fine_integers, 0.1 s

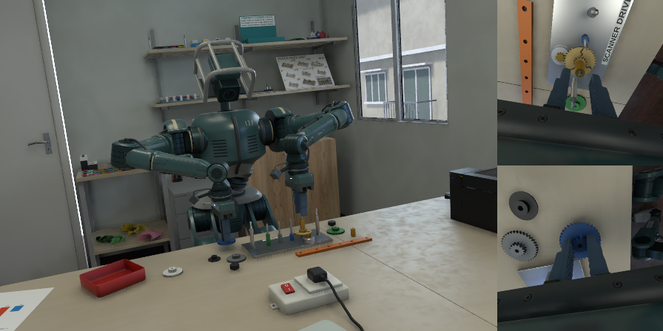R 434 -152 791, -1 0 -100, -100 -1 1, 20. L 503 79 849, 0 0 -100, -100 0 0, 28. Base. Camera 1726 -459 1233, -94 29 -17, 31 94 -10
43398,-15156,79114,22332,-22029,-93,1977,50308,7939,84949,-22237,22173,52,2797,0,0,0

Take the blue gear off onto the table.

43467,-15099,78898,22330,-22038,-84,1385,50316,7961,84565,-22239,22177,48,2797,-4,-16,-1
